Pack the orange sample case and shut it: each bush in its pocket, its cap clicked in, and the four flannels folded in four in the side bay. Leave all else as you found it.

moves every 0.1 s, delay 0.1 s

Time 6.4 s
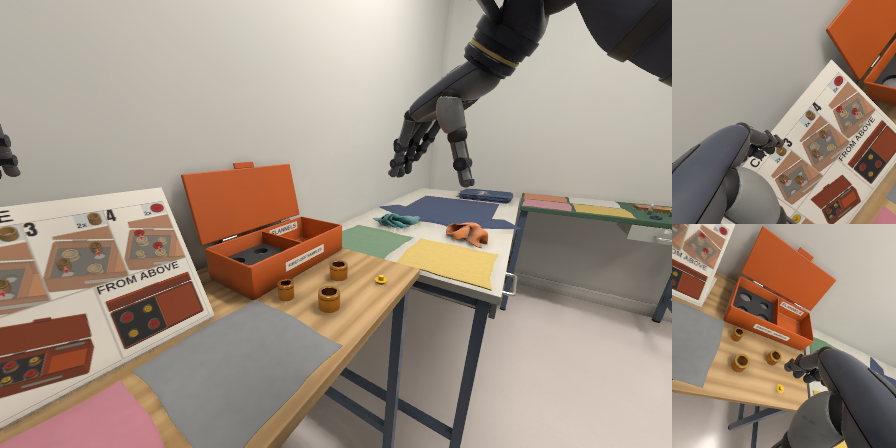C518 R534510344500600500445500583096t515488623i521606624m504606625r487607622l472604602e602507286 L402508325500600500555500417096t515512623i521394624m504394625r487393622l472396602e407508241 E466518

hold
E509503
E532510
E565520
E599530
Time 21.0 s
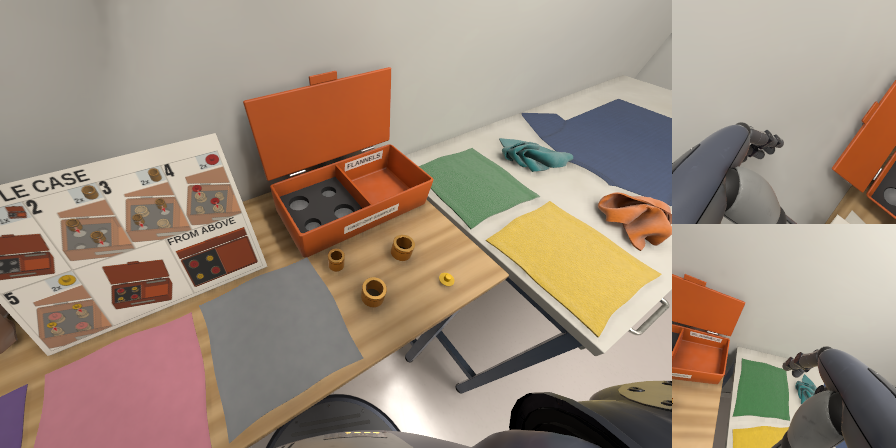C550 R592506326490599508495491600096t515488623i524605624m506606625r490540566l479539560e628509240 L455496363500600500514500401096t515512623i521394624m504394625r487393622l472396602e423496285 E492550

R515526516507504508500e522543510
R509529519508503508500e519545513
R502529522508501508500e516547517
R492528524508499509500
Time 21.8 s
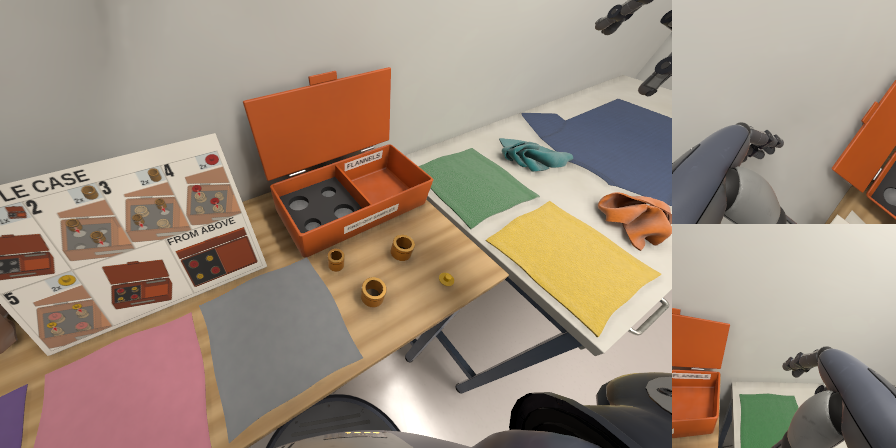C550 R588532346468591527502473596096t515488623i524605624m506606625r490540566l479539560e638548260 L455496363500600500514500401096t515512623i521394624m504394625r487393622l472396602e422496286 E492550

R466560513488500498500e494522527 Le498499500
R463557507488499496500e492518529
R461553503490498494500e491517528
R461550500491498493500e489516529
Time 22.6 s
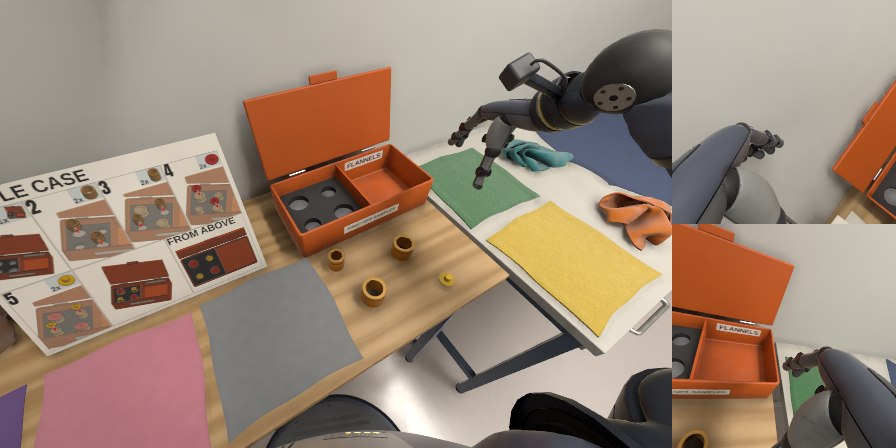C550 R557575348481598501496498600096t515488623i524605624m506606625r490540566l479539560e629560283 L455495363500600500514500401096t515512623i521394624m504394625r487393622l472396602e423496285 E492550

R469526489499496493500e486502522
R473522489500496494500e487501519
R477519489500496494500e487500518
R481515490500497494500e489498516
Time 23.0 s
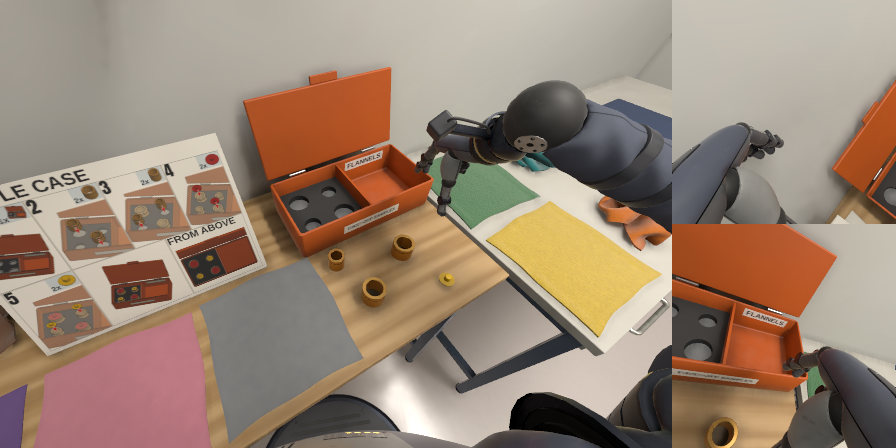C550 R545586343492600499490500600096t515488623i524605624m506606625r490540566l479539560e624561291 L455496363500600500514500401096t515512623i521394624m504394625r487393622l472396602e423496285 E492550

R484512491501497495500e491498513
R488509493501497496500e492498510
R491507494e494499507
R495504496500499499500e496499504
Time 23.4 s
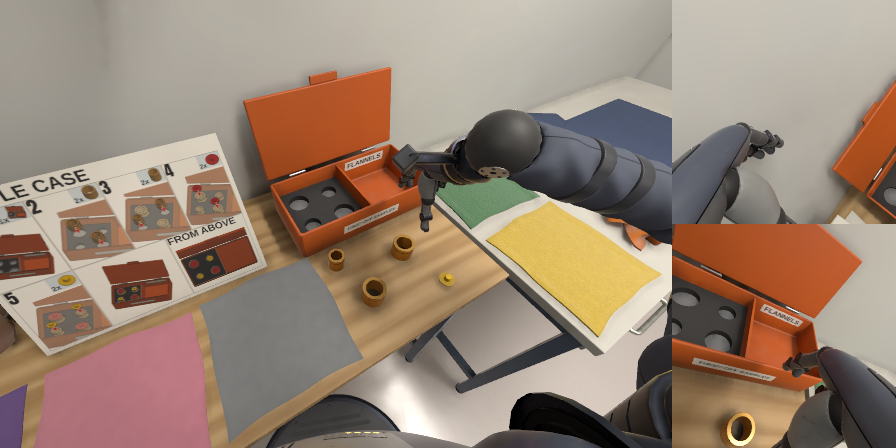C550 R539591340499600500486500599096t515488623i524605624m506606625r490540566l479539560e620560296 L455496363500600500514500401096t515512623i521394624m504394625r487393622l472396602e423495285 E492550

R497503498500499499500e497499503
hold
R500500500
hold
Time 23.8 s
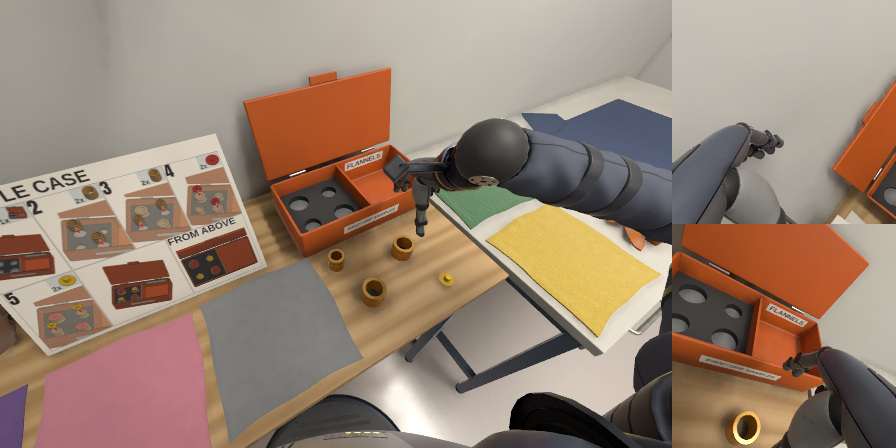C550 R538592339500600500485500599096t515488623i524605624m506606625r490540566l479539560e620560297 L455496363500600500514500401096t515512623i521394624m504394625r487393622l472396602e422496285 E492550

hold
R502505500500496500500t500506501i500490501m500493500
R503512501500491500500t500512501i500485501m500488500
R504517501500487500500t500512501m500488500
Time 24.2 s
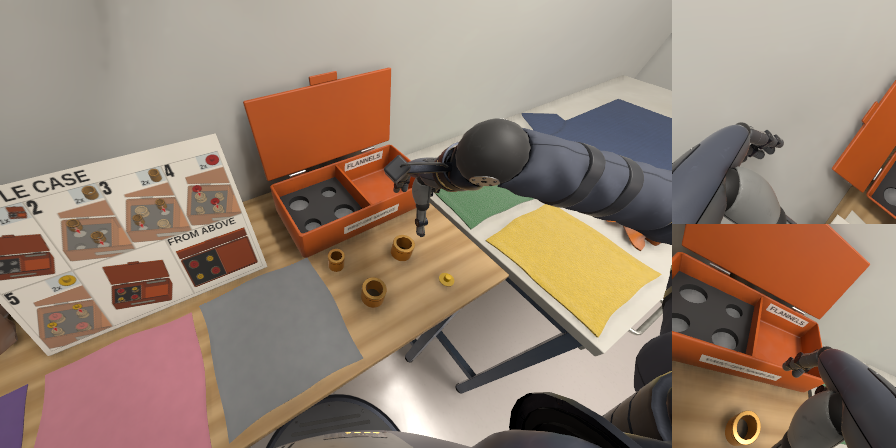C550 R539594339500600500481500598095t515491624i524599625m506603625r490540566l479539560e621561294 L455496363500600500514500401096t515512623i521394624m504394625r487393622l472396602e423496285 E492550

R505520501501485500500t500506500i500496500m500495500
R505521502501484500500t500505500i500499500m500495500
R505522502500484500500t500506500i500497500m500498500r500500499
R505522502500484501500t500516500i499491500m500492499r500500497l500501498
